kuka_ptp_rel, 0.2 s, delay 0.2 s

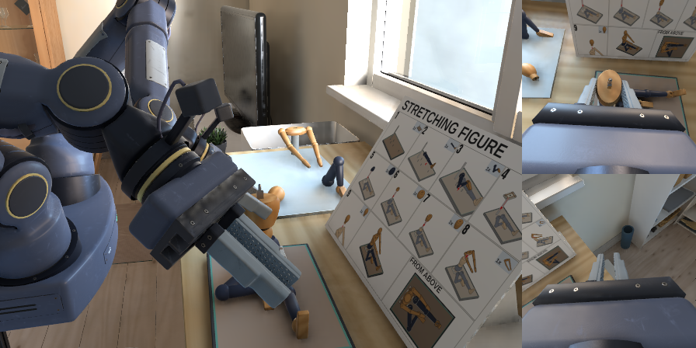R joints 130 33 112 113 91 -38 51, 393 -568 229, 65 -45 -61, -58 -82 -1, 17. L joints -40 61 30 91 84 -70 112, 449 -202 124, 76 -3 -65, -5 -100 -1, 44. Torso joints 414. Base. Camera 317 -891 462, 18 91 -38, 98 -20 -2

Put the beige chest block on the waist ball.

L: PTP_REL {A1 -0.01, A2 0.07, A3 -0.02, A4 -0.05, A5 0.02, A6 0.00, A7 -0.07}
L: GRIP(57.1)
